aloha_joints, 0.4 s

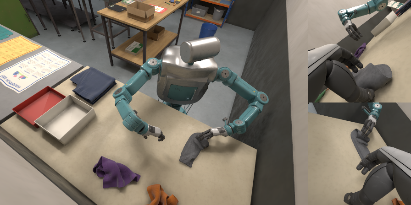R joints 90 36 -49 77 101 -97 -53, 580 -189 917, 0 0 -100, -7 100 0, 59, tips 15 10 124, 21 84 125, 4 84 125. L joints 64 66 -61 114 127 -30 -61, 504 142 833, 19 -52 -83, -28 78 -56, 54, tips 15 -13 124, 21 -82 126, 4 -82 125. Torso joints 155. Base. Camera 928 -207 1684, -62 0 -79, -9 99 7
[1.112, 1.153, -1.072, 1.994, 2.211, -0.521, -1.064, 0.56, 0.015, -0.013, 0.124, 0.021, -0.082, 0.126, 0.004, -0.082, 0.125, 1.571, 0.627, -0.853, 1.343, 1.758, -1.686, -0.932, 0.62, 0.015, 0.010, 0.124, 0.021, 0.084, 0.125, 0.004, 0.084, 0.125, 0.155, 0.000, 0.000, 0.000]

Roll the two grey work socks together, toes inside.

[1.117, 1.133, -1.078, 1.984, 2.198, -0.523, -1.057, 0.48, 0.015, -0.020, 0.124, 0.021, -0.077, 0.125, 0.004, -0.079, 0.125, 1.571, 0.627, -0.853, 1.342, 1.758, -1.686, -0.933, 0.62, 0.015, 0.010, 0.124, 0.021, 0.083, 0.125, 0.004, 0.084, 0.125, 0.155, 0.000, 0.000, -0.001]
